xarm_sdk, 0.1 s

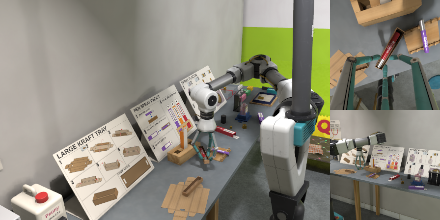R 420 -106 871, 0 1 -100, -69 -72 -1, 28, tips 0 -23 199, 16 10 199, -17 10 199. Base. Camera -246 899 1621, 62 -68 -39, -76 -65 -5
arm.set_servo_cartesian([419.5, -106.4, 870.7, -179.6, 0.3, -43.9])
arm.set_gripper_position(137)
arm.move_thumb(0.0, -22.7, 199.3)
arm.move_index(16.4, 9.7, 198.8)
arm.move_middle(-16.8, 10.4, 198.8)
base.move(0.0, 0.0, 0.0)

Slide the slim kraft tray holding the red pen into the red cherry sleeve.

arm.set_servo_cartesian([407.2, -179.8, 868.4, -180.1, 0.5, -38.4])
arm.set_gripper_position(64)
arm.move_thumb(0.0, -17.3, 198.0)
arm.move_index(15.0, 6.2, 198.0)
arm.move_middle(-15.9, 7.2, 198.5)
base.move(0.0, -0.2, 0.0)
